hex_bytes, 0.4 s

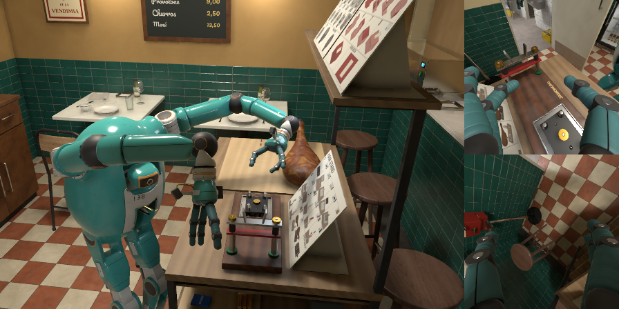R -55 578 741, 5 83 -56, -40 53 75, 126, tips 0 -75 146, 12 74 147, -12 74 147. L 118 622 1245, -52 40 -75, -78 13 61, 93, tips 0 43 145, 12 -92 137, -12 -42 147. Base. Camera 1767, 1 42 91, 100 -1 0

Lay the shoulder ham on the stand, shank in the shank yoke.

8008008008008008000008008008008008008008008008008008008008008008004258008008008008008008008008007ED826815
